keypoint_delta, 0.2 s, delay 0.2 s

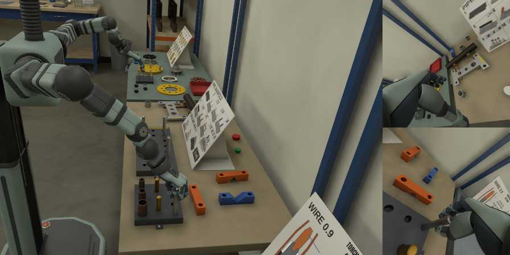R 8 700 846, 1 100 0, 99 -1 -12, 14, tips 13 25 104, 20 51 106, 6 52 106, -8 34 55. L -256 555 1660, 0 100 0, -83 0 -56, 81, tips 13 10 103, 18 -89 104, 3 -89 105, -11 -90 102. Base. Camera 808, 4 46 89, 100 -8 0

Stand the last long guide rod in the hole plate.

R500501500514499498487499501t500503499i499495500m500495499r500500499 L500500500500500500500500500 B500500500
